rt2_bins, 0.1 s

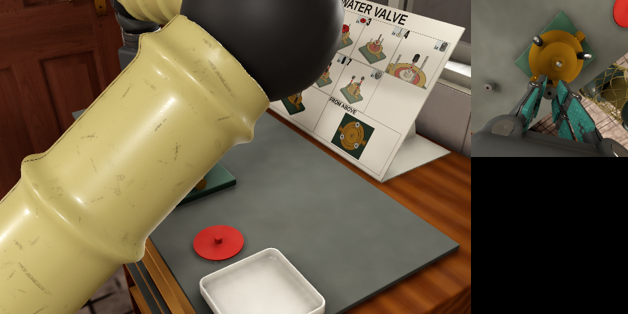R 679 45 1002, 0 0 -100, -98 -18 0, 21. Camera 196 -589 1405, 63 57 -53, 65 -76 -5

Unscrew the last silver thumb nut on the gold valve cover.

0 128 128 128 128 128 170 228
